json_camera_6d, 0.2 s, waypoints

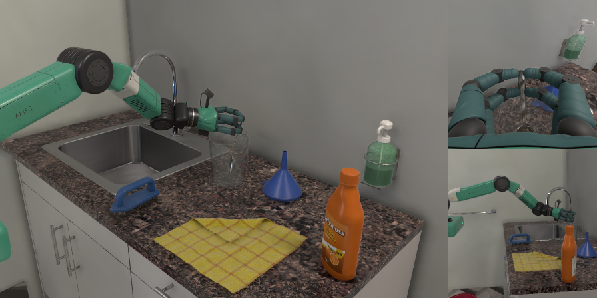R 57 -85 1316, 95 6 31, 26 38 -89, 7, tips 18 -13 131, 18 10 130, -18 11 130, -18 -11 131. Camera 636, 1 -92 -39
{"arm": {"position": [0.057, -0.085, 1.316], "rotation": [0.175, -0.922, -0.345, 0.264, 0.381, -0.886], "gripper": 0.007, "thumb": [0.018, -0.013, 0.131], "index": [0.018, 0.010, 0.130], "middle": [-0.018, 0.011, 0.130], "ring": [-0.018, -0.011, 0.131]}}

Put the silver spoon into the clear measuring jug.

{"arm": {"position": [0.057, -0.074, 1.320], "rotation": [0.176, -0.922, -0.345, 0.264, 0.382, -0.886], "gripper": 0.000, "thumb": [0.018, -0.010, 0.129], "index": [0.018, 0.005, 0.128], "middle": [-0.018, 0.006, 0.127], "ring": [-0.018, -0.006, 0.128]}}
